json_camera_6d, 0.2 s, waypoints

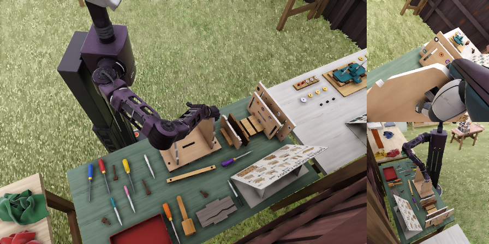R 137 -26 1198, 0 47 88, 79 -55 28, 6, tips 13 27 104, 17 47 105, 5 45 105, -10 42 102, -23 42 92. Base. Camera 1300, 1 -50 -87
{"arm": {"position": [0.137, -0.026, 1.198], "rotation": [-0.615, -0.696, 0.370, 0.789, -0.545, 0.285], "gripper": 0.006, "thumb": [0.013, 0.027, 0.104], "index": [0.017, 0.047, 0.105], "middle": [0.005, 0.045, 0.105], "ring": [-0.010, 0.042, 0.102], "little": [-0.023, 0.042, 0.092]}, "base": [0.000, 0.000, 0.000]}

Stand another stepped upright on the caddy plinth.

{"arm": {"position": [0.137, -0.027, 1.198], "rotation": [-0.616, -0.696, 0.369, 0.788, -0.546, 0.285], "gripper": 0.008, "thumb": [0.013, 0.025, 0.104], "index": [0.016, 0.049, 0.105], "middle": [0.004, 0.047, 0.105], "ring": [-0.010, 0.045, 0.102], "little": [-0.023, 0.045, 0.092]}, "base": [0.000, 0.000, 0.000]}
